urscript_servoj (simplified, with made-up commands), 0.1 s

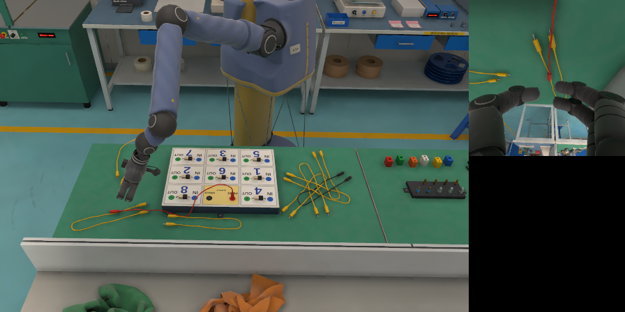R joints 7 119 -50 75 -67 15 113, 228 -1152 125, -30 -30 -90, 70 -72 0, 23, tips 0 -23 159, 15 22 160, -15 22 160. Torso joints 554. Base. Camera 1166 -1551 1194, -50 53 -68, 71 70 2
servoj([0.1135, 2.0805, -0.8750, 1.3053, -1.1670, 0.2656, 1.9685])
rq_move(217)
set_thumb([0.000, -0.023, 0.159])
set_index([0.015, 0.022, 0.160])
set_middle([-0.015, 0.022, 0.160])
set_torso([0.554])
set_base([0.000, 0.000, 0.0000])

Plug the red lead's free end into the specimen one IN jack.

servoj([0.2052, 2.0237, -0.9697, 1.2588, -1.1187, 0.2163, 2.1296])
rq_move(218)
set_base([0.000, 0.000, -0.0002])
